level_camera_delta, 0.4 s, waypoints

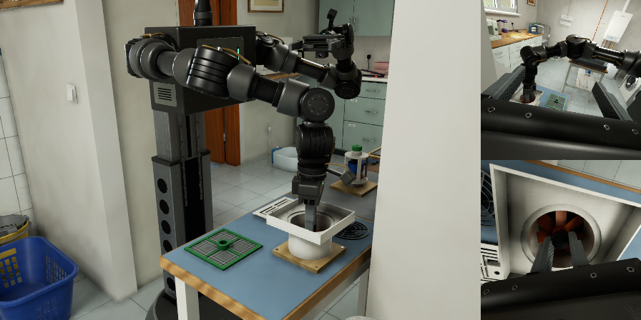R 158 455 865, 0 100 0, -30 0 -96, 26. L 205 65 1219, -50 7 -86, -86 2 50, 110. Base. Camera 1389, -1 32 95, 100 2 0

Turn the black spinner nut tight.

R500500500500603500474 L500500500 B500500500
